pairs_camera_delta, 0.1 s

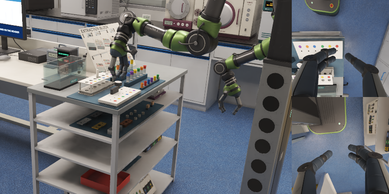R 436 72 1833, -7 94 33, -83 -24 50, 39, tips 0 -29 145, 12 28 147, -12 28 147. L -122 -94 1516, -7 94 33, -53 25 -81, 22, tips 0 20 146, 12 -18 146, -12 -18 146. Base. Camera 1435, 7 -94 -33

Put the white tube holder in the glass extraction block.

R: position x=+0 y=+0 z=+0 grip=+1 thumb thumb_x=+0 thumb_y=+0 thumb_z=+0 | L: position x=+0 y=+0 z=+0 rotation rx=+0.0 ry=+0.0 rz=+0.0 thumb thumb_x=+0 thumb_y=+0 thumb_z=+0 index index_x=+0 index_y=+0 index_z=+0 middle middle_x=+0 middle_y=+0 middle_z=+0 | base forward=+0 left=+1 turn_left=-0.2
